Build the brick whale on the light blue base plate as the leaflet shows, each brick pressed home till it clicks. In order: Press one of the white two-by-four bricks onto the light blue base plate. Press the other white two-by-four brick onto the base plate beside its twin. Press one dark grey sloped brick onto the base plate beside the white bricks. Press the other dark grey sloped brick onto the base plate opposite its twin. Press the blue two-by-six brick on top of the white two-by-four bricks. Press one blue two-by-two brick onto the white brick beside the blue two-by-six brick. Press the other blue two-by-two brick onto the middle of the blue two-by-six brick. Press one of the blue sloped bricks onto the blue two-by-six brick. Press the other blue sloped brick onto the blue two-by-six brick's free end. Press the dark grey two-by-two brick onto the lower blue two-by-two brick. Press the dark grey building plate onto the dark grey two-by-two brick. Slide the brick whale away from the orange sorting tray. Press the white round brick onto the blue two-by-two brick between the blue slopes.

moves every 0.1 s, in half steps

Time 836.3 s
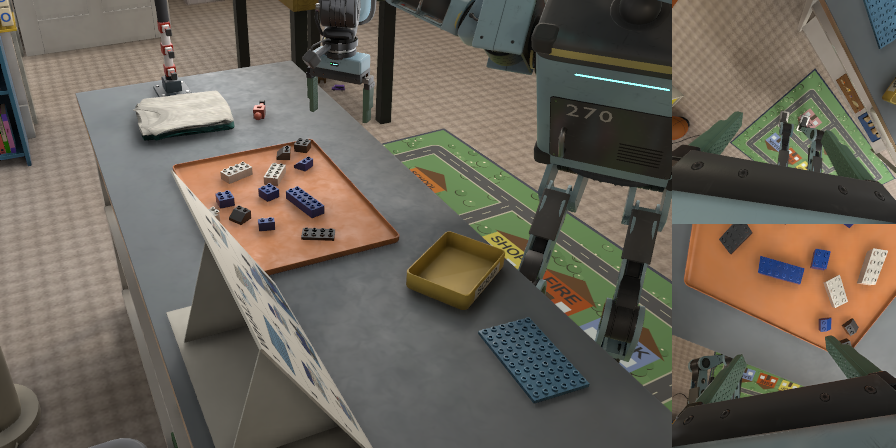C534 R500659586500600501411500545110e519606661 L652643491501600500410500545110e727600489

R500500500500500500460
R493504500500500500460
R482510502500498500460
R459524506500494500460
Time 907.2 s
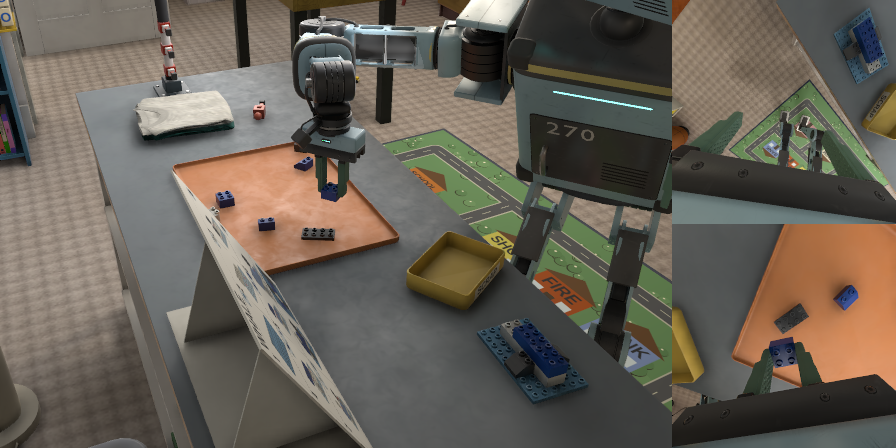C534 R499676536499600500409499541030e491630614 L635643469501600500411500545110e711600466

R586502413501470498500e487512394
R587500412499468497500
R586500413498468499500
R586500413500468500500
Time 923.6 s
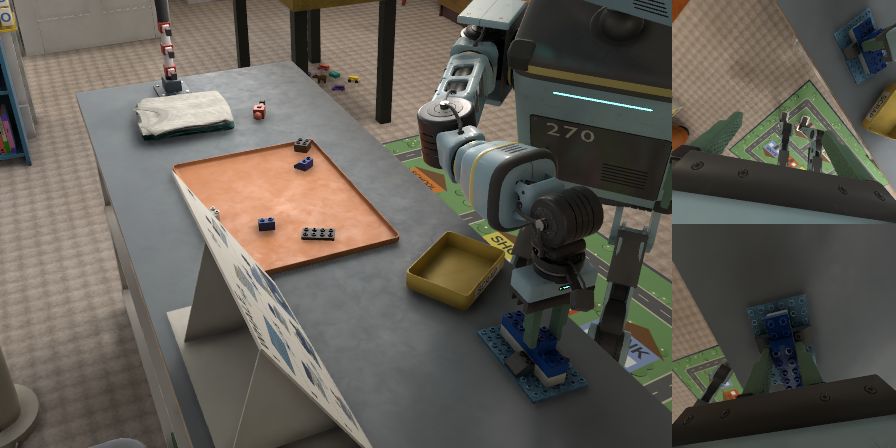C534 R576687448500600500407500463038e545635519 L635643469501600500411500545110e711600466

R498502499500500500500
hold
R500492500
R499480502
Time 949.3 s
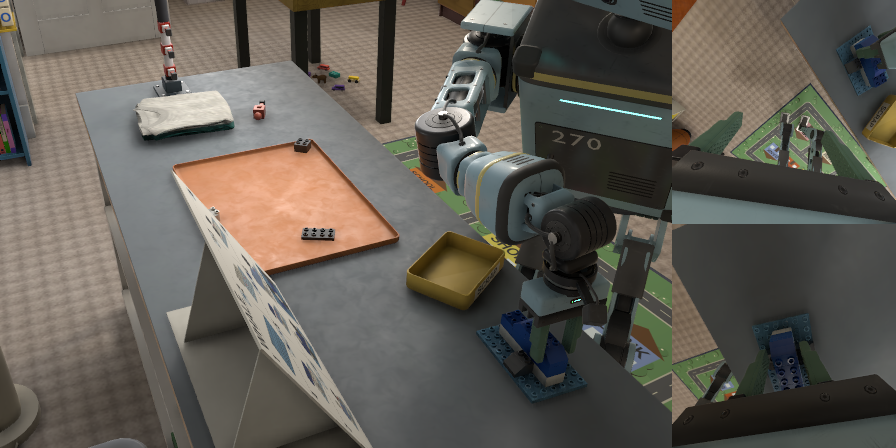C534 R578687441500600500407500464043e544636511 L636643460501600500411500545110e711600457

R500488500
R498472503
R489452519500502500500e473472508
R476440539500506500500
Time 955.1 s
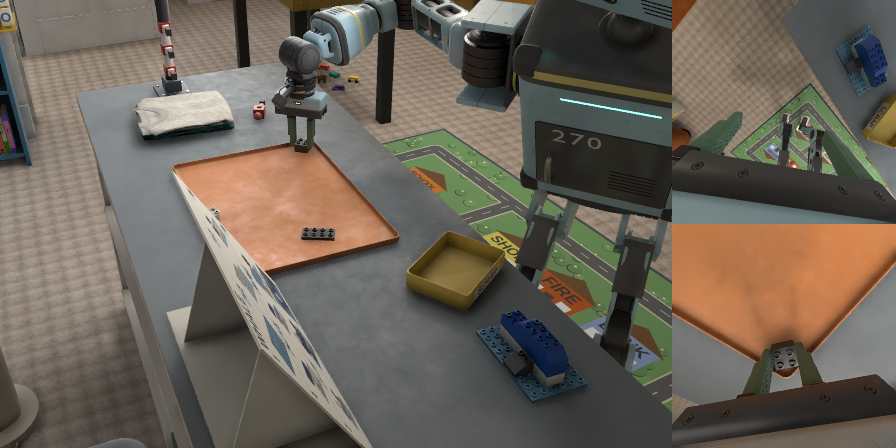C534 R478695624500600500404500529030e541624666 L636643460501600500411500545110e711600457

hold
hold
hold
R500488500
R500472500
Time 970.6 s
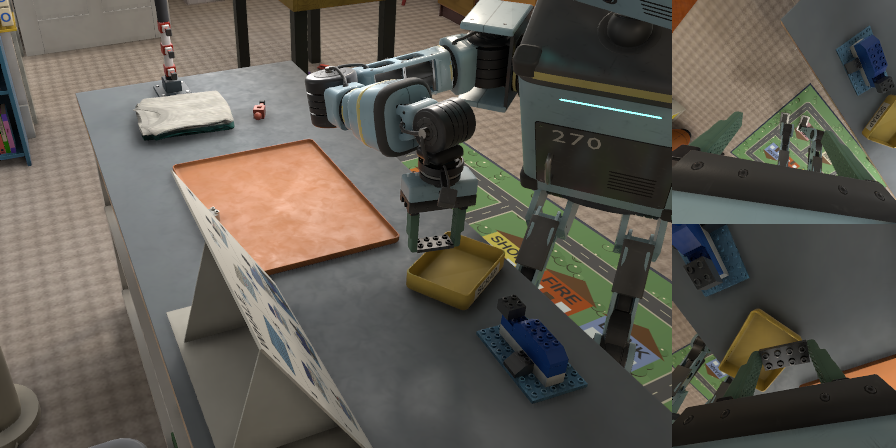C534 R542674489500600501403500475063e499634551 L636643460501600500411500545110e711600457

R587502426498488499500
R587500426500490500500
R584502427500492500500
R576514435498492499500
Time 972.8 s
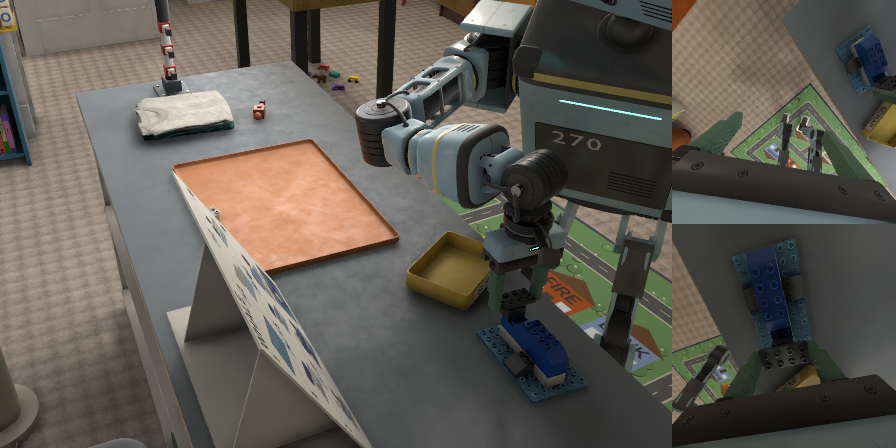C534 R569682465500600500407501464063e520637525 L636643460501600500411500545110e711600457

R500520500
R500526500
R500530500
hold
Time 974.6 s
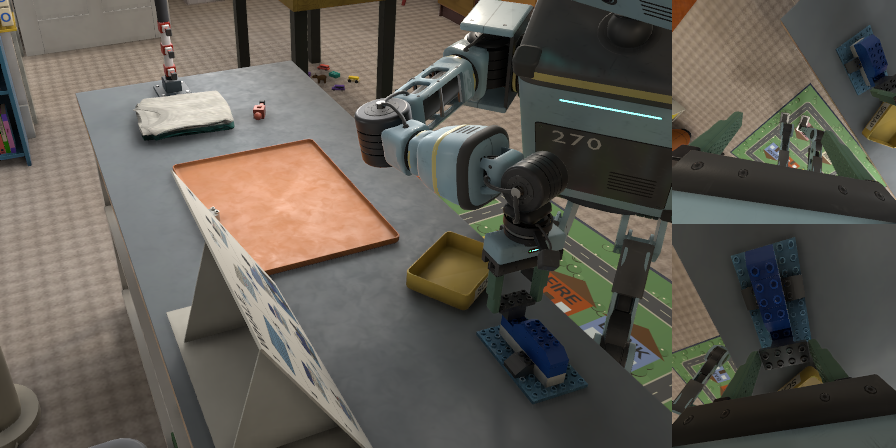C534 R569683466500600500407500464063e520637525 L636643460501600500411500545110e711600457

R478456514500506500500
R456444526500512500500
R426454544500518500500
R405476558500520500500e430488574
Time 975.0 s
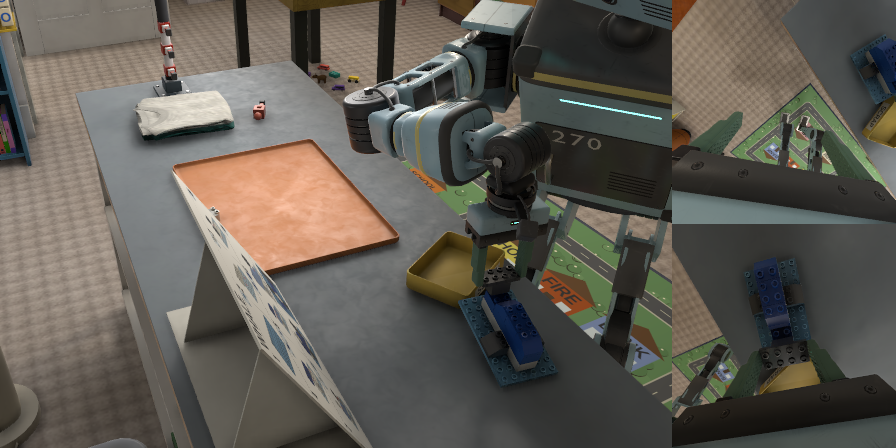C534 R560673471500600500404500471063e513634531 L636643460500600500411500545110e711600457

R393492568500522500500e428494589
R393498568500524500500e435502596
R393500568502528501500e445502595
R393502568502528501500e453496594
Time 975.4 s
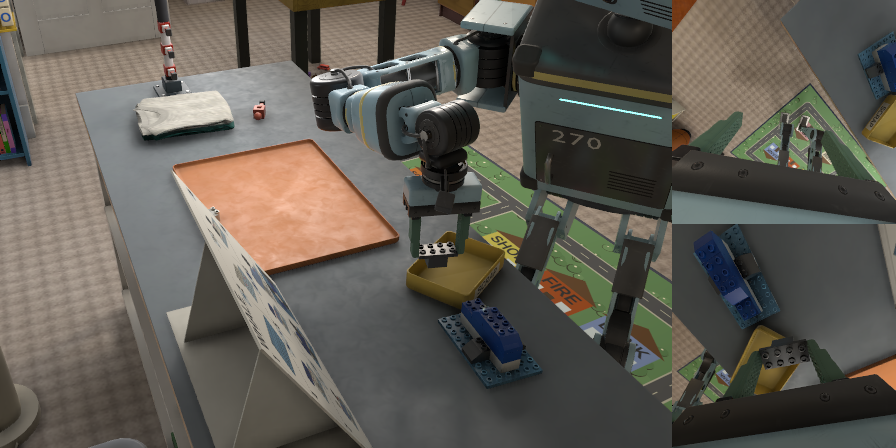C534 R537672485500600499401500489063e499633551 L636643460500600500411500545110e711600457

R394502566503530499500
R394500566500532500500
R393500568500534500500
R393500568500534500500
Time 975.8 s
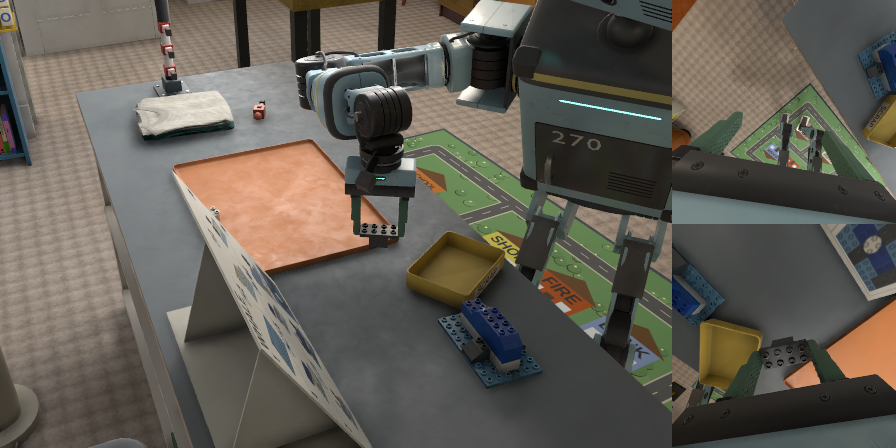C534 R514672500500600500401501513063e491633572 L636643460500600500411500545110e711600457

R393500565502534501500
R393500565502532501500e494488580
R394500566500532500500e498486578
R394500566500534500500e501490573
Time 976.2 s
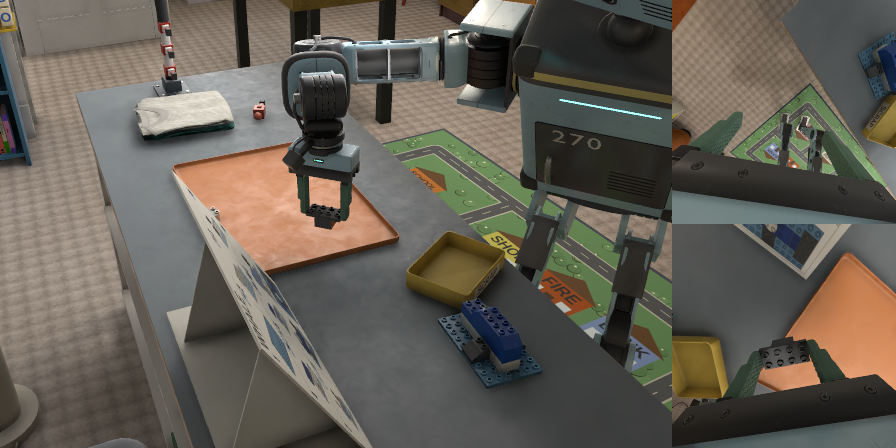C534 R491672514501600500407501536063e490631590 L636643460500600500411500545110e711600457

R393500568500534500500
R393498565502532501500
R392500567502530501500
R394500566499528502500
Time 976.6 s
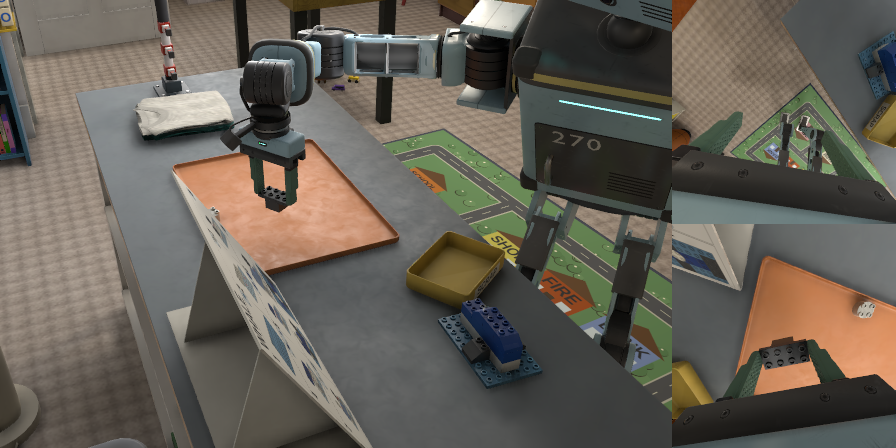C534 R468672528501600501418500558063e490630601 L636643460500600500411500545110e711600457

R394502566499528502500
R394504566502526501500
R399518562502524501500
R410536555500522500500e501500498
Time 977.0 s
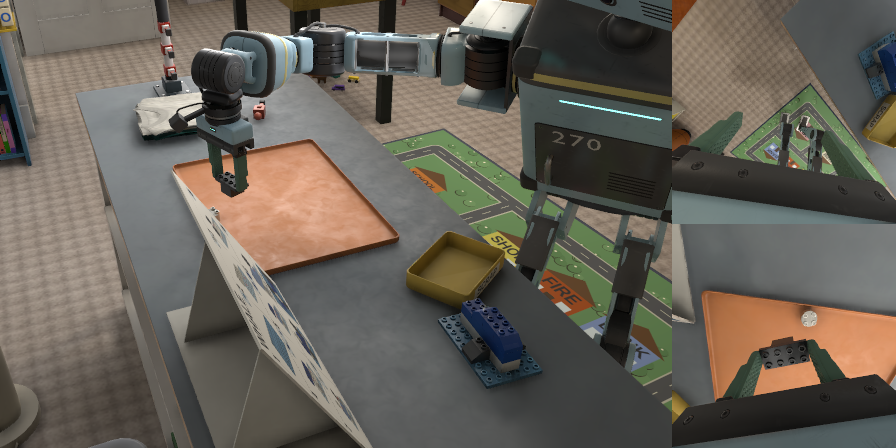C534 R446674542501600500431500573063e491630604 L636643460501600500411500545110e711600457

R438554538499516502500
R465560520501512503500
R487552505
R497534501
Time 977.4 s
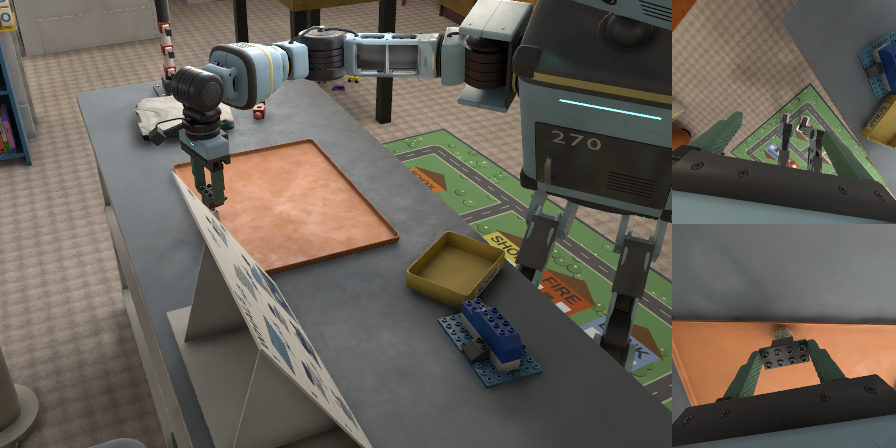C534 R437685548500600500438500579063e491632603 L636643460501600500411500545110e711600457

R501516498500500500500
hold
R501500498
hold
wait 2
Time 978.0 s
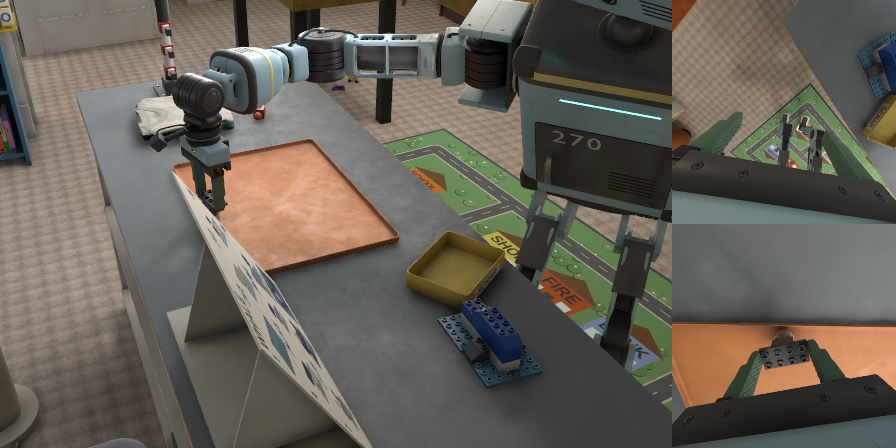C534 R437687548500600500438500579063e491632603 L636643460501600500411500545110e711600457

hold
R500490500
R500478500
R500458500
R500440500
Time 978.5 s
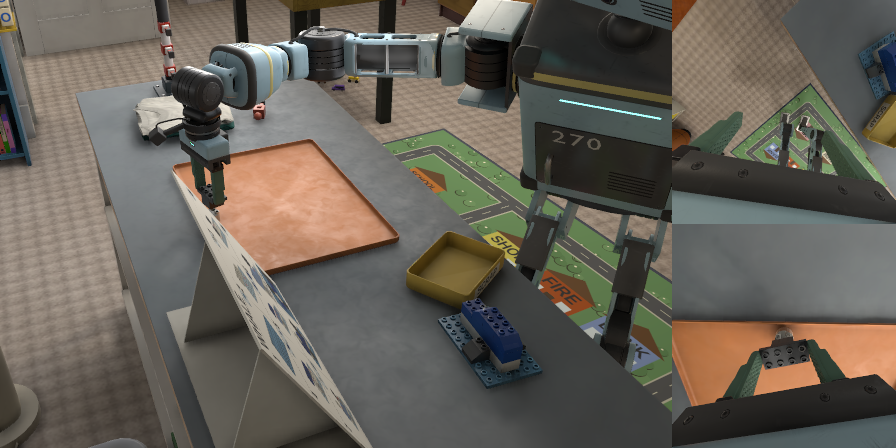C534 R437682548500600500438500579063e491631603 L636643460501600500411500545110e711600457

R500430500
R502432501
R501450498
R500470500
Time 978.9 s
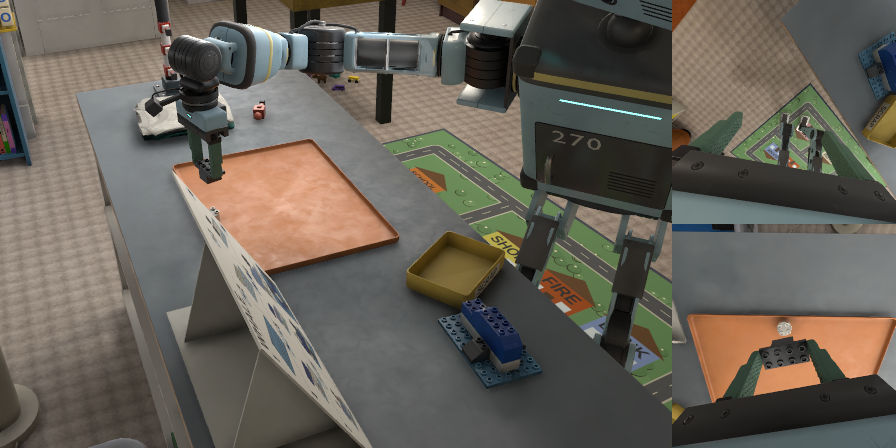C534 R437669548500600500438500579063e491629602 L636643460501600500411500545110e711600457

R500486500
hold
hold
hold
hold
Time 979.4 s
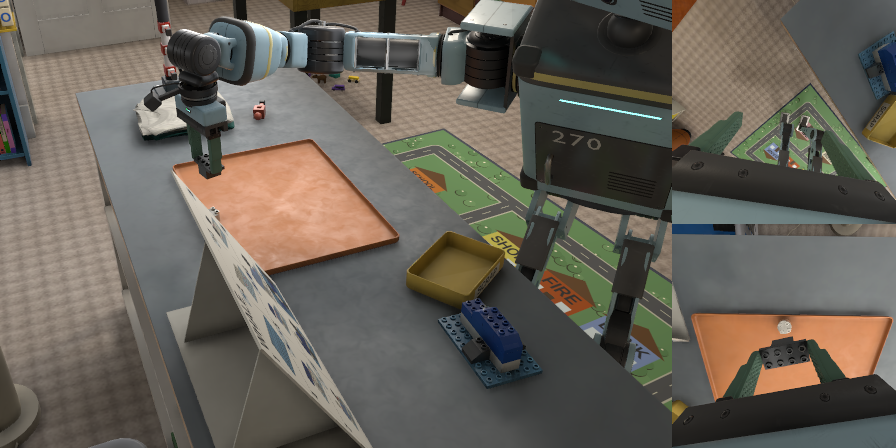C534 R437667548500600500438500579063e490628601 L636643460501600500411500545110e711600457

R500510500
R500522500
R499542502500502500500
R499560502
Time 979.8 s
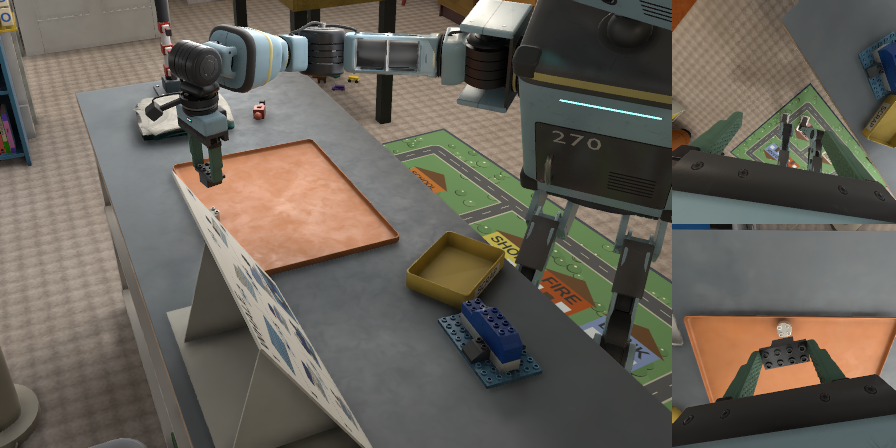C534 R437673548500600501439500579063e491629602 L636643460501600500411500545110e711600457

R499570502
R498568499
R500550500
R500532500
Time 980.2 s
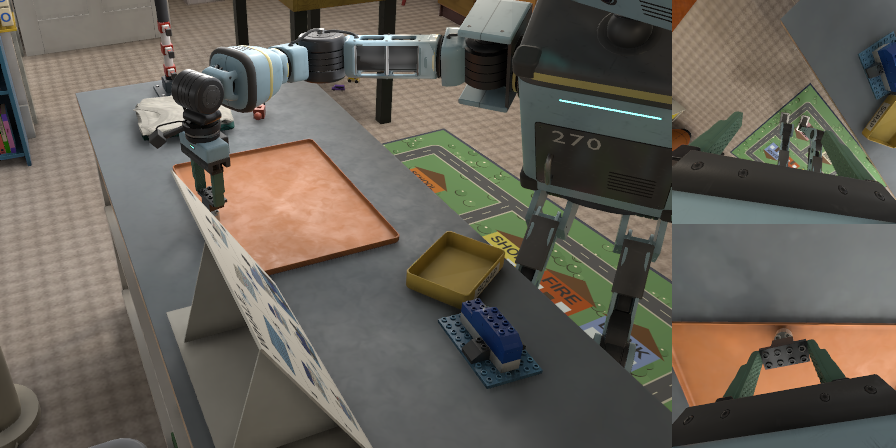C534 R437686548500600500439500579063e491633603 L636643460501600500411500545110e711600457

hold
R500504500
hold
R500500500500502500500
hold
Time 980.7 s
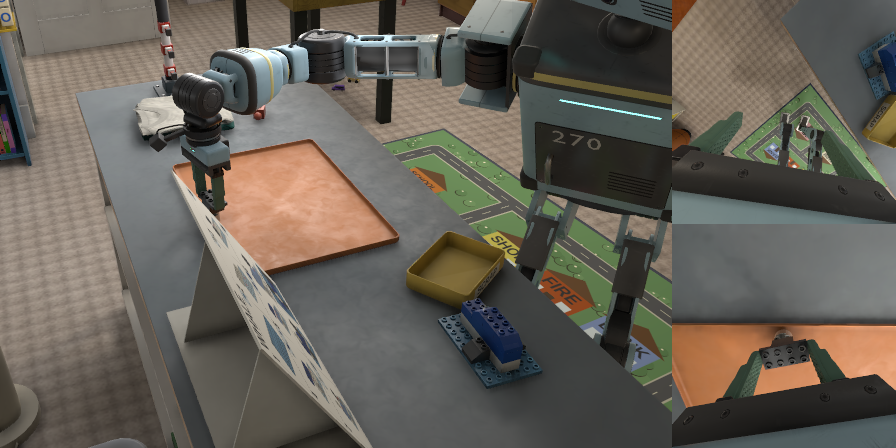C534 R437687548500600500440500580063e491633603 L636643460501600500411500545110e711600457

hold
hold
R500490500e498490499
R500478500
R500456500
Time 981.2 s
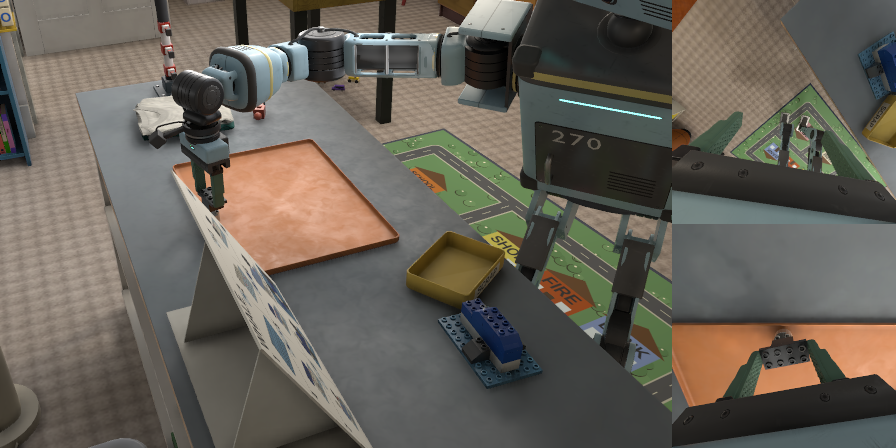C534 R437685548500600500440500580063e491632603 L636643460501600500411500545110e711600457

R502440501
R502430501
R500432500
R500450500
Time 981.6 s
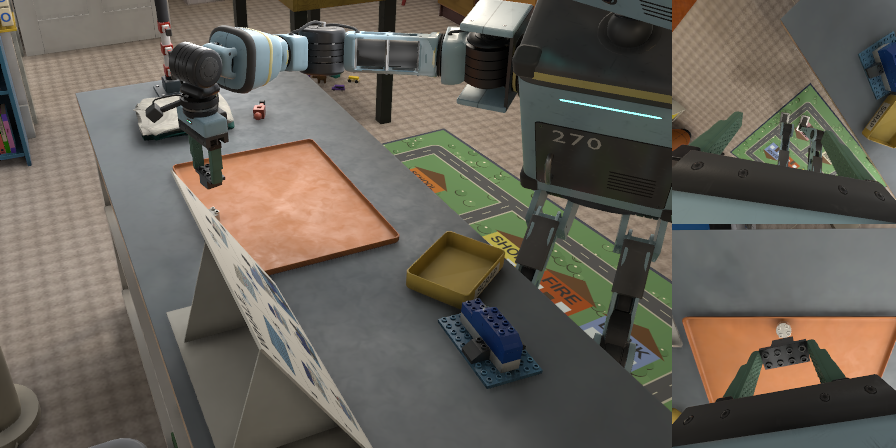C534 R437671548500600500440500580063e491629602 L636643460501600500411500545110e711600457

R500470500
R500486500
hold
hold
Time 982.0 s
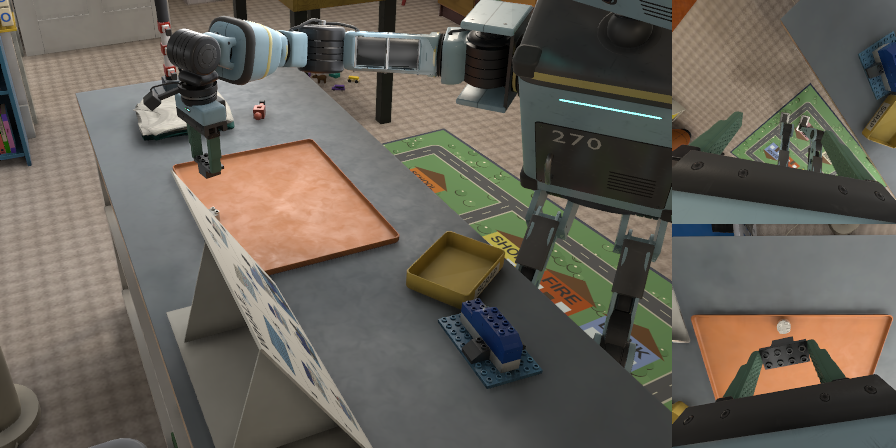C534 R437667548500600500440500580063e491628601 L636643460501600500411500545110e711600457

hold
hold
R500510500
R500524500
R500544500
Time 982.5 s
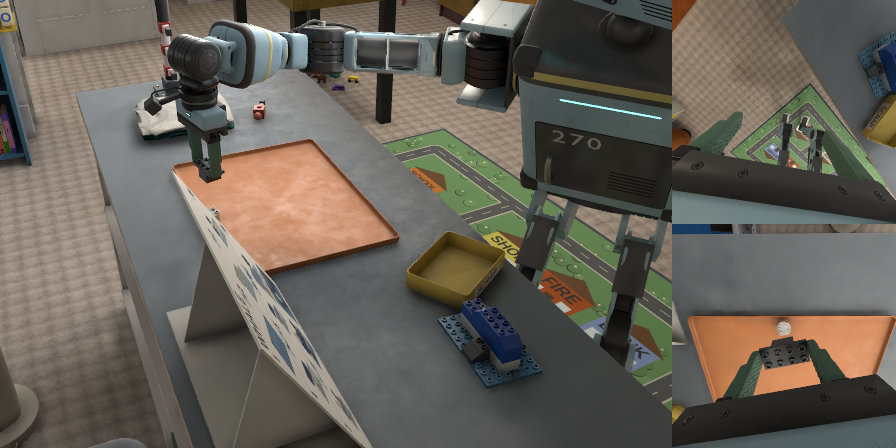C534 R437670548500600500440500580063e491629602 L636643460501600500411500545110e711600457

R500560500
R498568499500502500500
R498568499
R500552500
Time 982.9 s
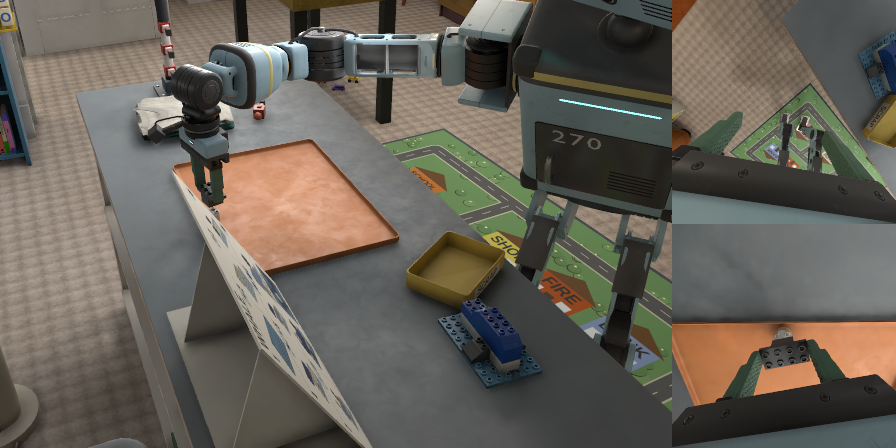C534 R437685548500600501440500580063e491632603 L636643460501600500411500545110e711600457

R500530500
R500512500
hold
hold
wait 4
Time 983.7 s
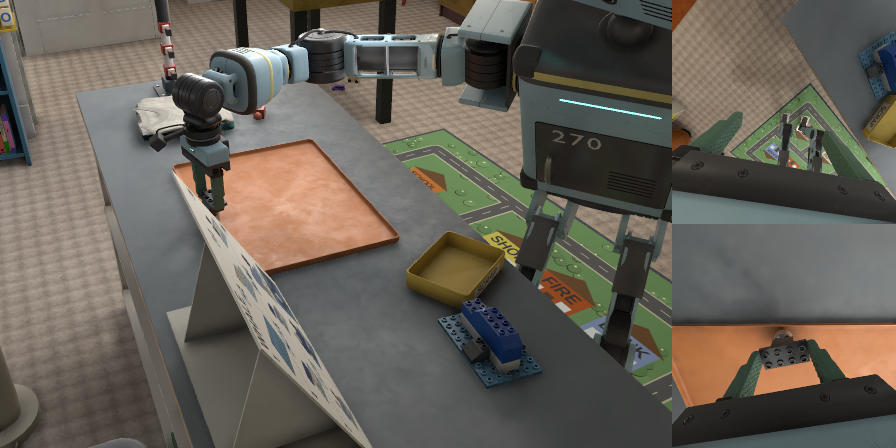C534 R437687548500600501440500580063e491633603 L636643460501600500411500545110e711600457

R500490500
R500478500
R500456500
R502440501
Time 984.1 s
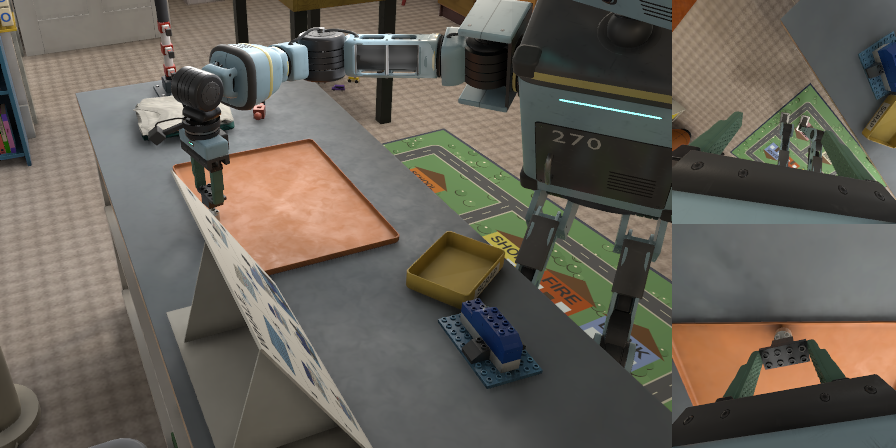C534 R437682548500600500440500580063e491632603 L636643460501600500411500545110e711600457

R503432499e498478496
R503434499
R500448500
R500468500
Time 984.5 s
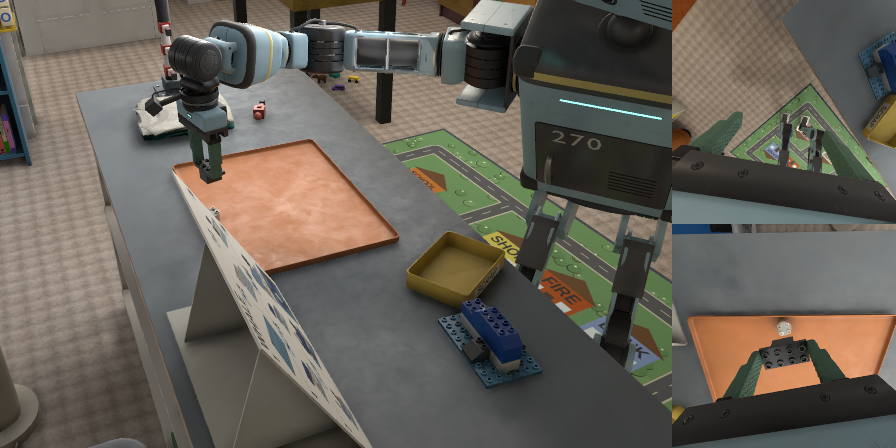C534 R437669548500600500440500580063e491628602 L636643460501600500411500545110e711600457

hold
R500496500
hold
hold
hold
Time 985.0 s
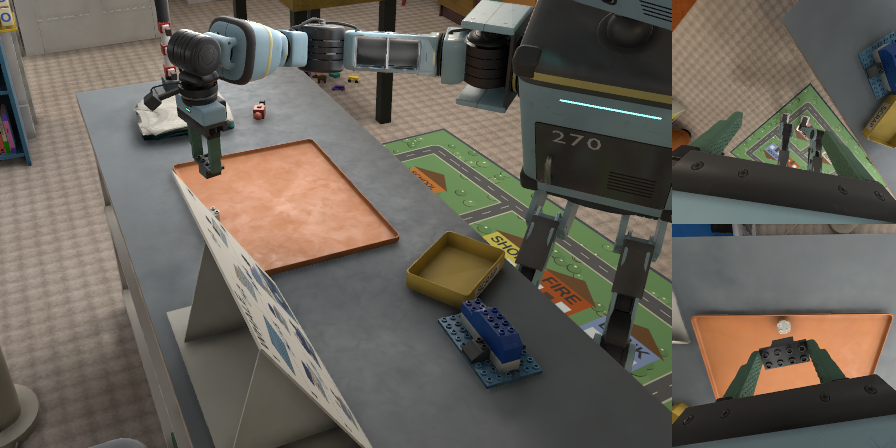C534 R437667548500600501440500580063e491628601 L636643460501600500411500545110e711600457

R500510500
R500524500
R497544501
R497560501
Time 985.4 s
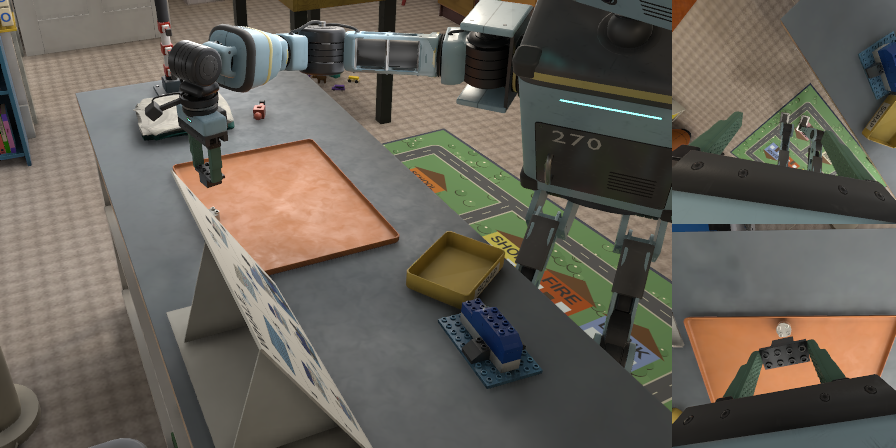C534 R437674548500600501440500580063e491629602 L636643460501600500411500545110e711600457

R498568499500502500500
R500566500
R500550500
R500532500
